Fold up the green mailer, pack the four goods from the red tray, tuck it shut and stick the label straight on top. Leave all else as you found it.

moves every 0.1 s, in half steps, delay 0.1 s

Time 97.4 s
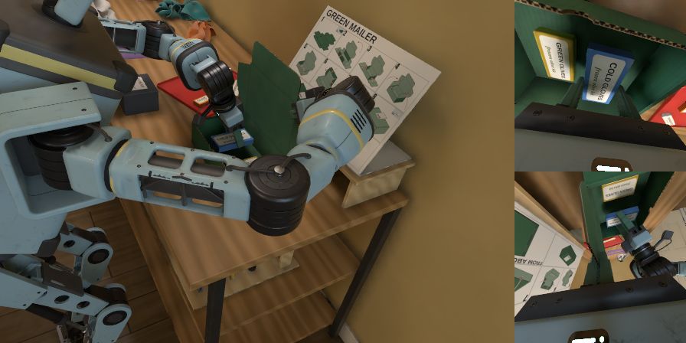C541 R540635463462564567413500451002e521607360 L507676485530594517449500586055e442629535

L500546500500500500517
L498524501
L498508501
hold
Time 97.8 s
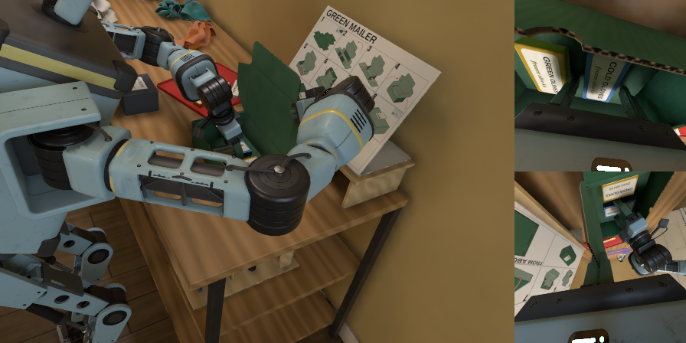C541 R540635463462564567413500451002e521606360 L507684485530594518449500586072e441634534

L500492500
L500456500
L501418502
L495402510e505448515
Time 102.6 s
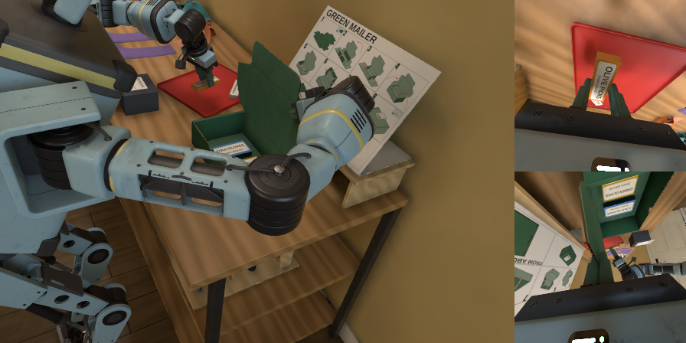C541 R540635463462564567413500451002e521606360 L479665549524594525428500570032e396622566

L522478404500516500500e560494484
L542492405500510500500e583502470
L551498407500508500500e588506461
L551500407500508500500e586506456
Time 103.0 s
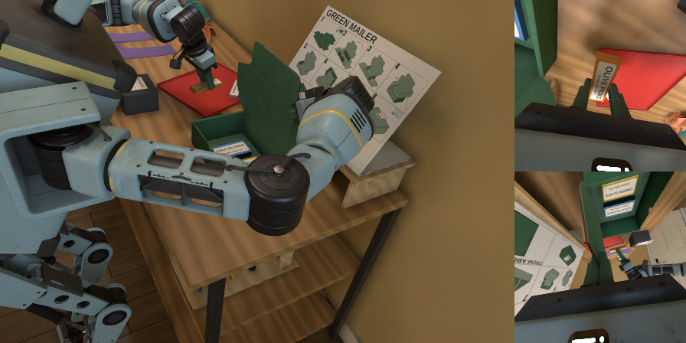C541 R540635463462564567413500451002e521606360 L483659529527594522437500577032e409620563

L551500407500506500500e584504450
L551500407499506498500e581502445
L551500407499508498500e577500440
L551498407500508500500e575498434
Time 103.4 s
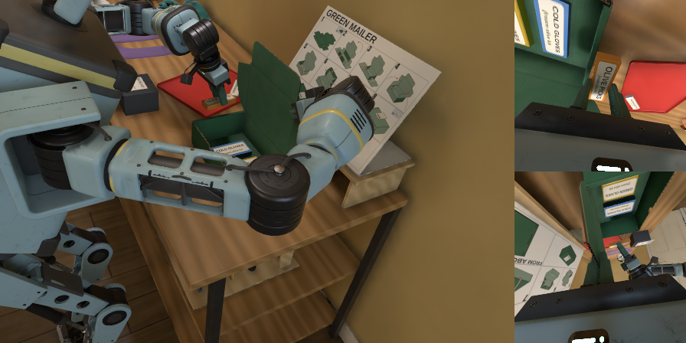C541 R540635463462564567413500451002e521606360 L495659508528594521441500581032e427621552

L551498407500506500500e571496429
L551500407499506498500e563496426
L552500406499508498500e560496421
L551504409499508498500e553496421
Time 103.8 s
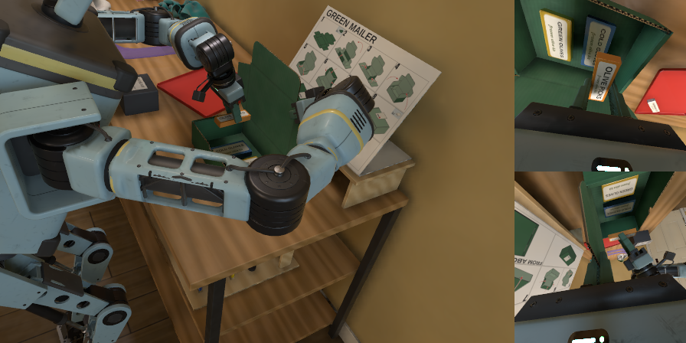C541 R540635463462564567413500451002e521606360 L506659488528594519445500583032e443621536

L544526417499506498500e542506424
L537546430499504498500
L524564458
L509574484500502500500
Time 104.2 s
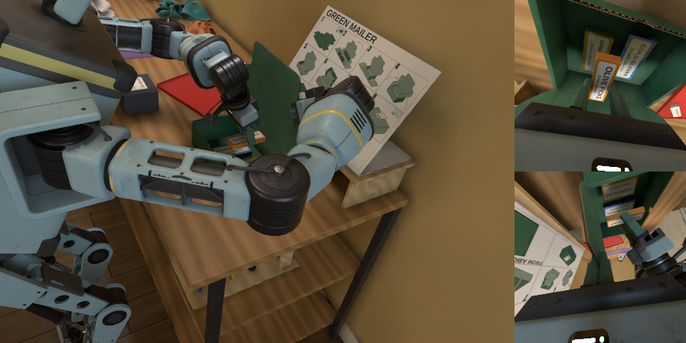C541 R540635463462564567413500451002e521606360 L516664469530594518449500586032e453622519

L501564497
L500548500498500501516
L498526501
L498508501
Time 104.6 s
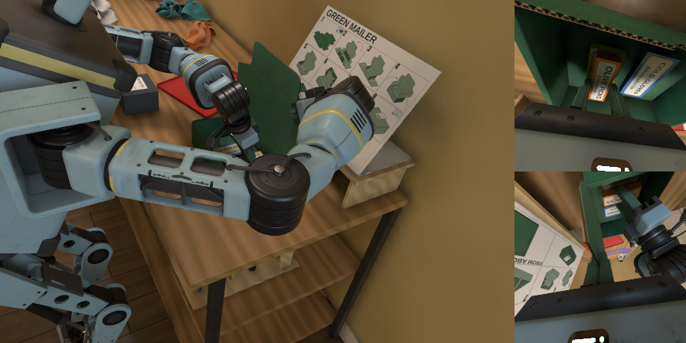C541 R540635463462564567413500451002e521606360 L517678467529594517449500586039e452629517

hold
L501492502
L499454503e506472506
L494416508e508452512
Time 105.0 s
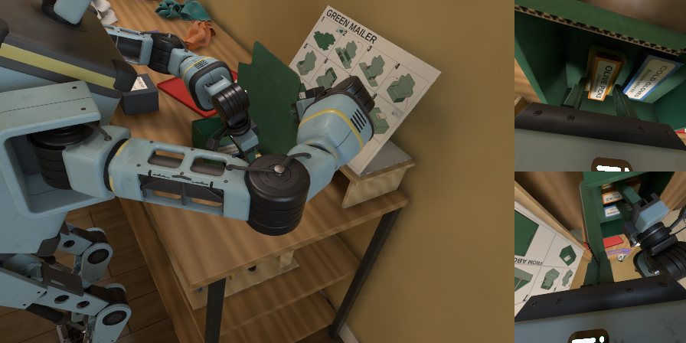C541 R540635463462564567413500451002e521606360 L517678467529594517449500586048e452630517

L481414532500496500500e496456531
L467432558498490501503e480470553
L455464579499486503500
L448490590499484503500e454498577
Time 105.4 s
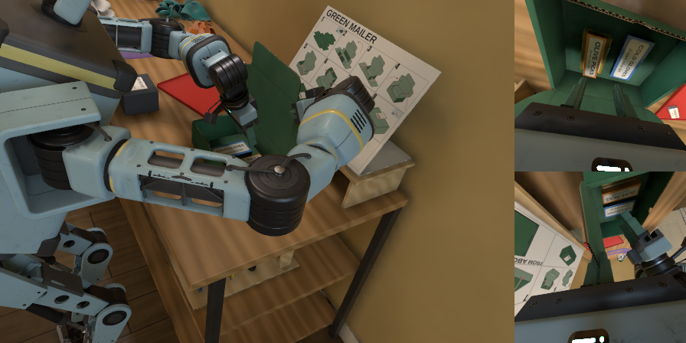C541 R540635463462564567413500451002e521606360 L513661474529594518446501584049e451621524

L446500595497484503500e446484582
L446500595498484505500e440482579
L445500593498484505500e436492573
L445502593497484503503e432502566
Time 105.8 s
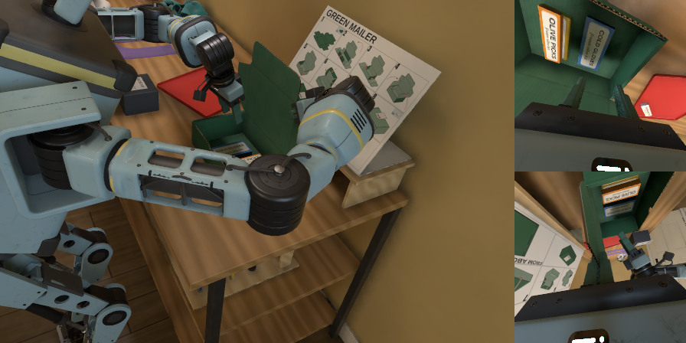C541 R540635463462564567413500451002e521606360 L502659494525595519437501577051e439618542

L448502594499484503500e428502561
L445502593499484503500e426500555
L445500593497484503500e424498549
L445500593497484503500e420500544
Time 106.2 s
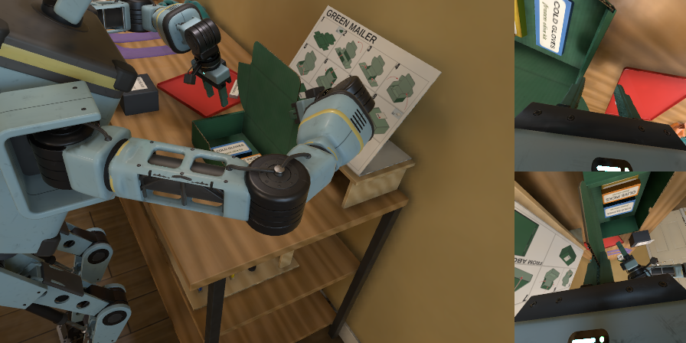C541 R540635463462564567413500451002e521606360 L490660515521596520428501569054e423619556

L445500593498484505500e417494541
L447502592498484505504
L454502594499482503500
L467504594499478503500
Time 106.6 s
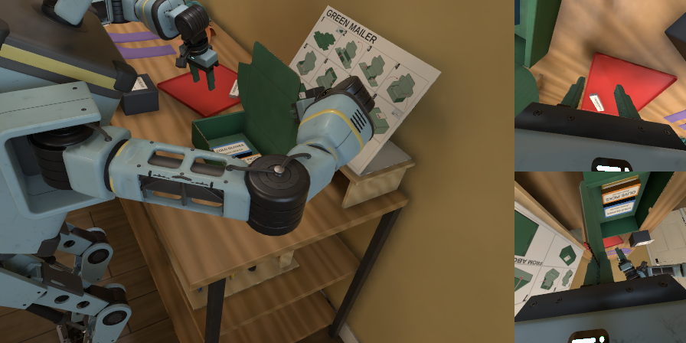C541 R540635463462564567413500451002e521607360 L477660535516597520420501560058e404618565

L505512589499474503500
L546520579498472501500
L574526563500470500500e557504483
L585526551502470499500
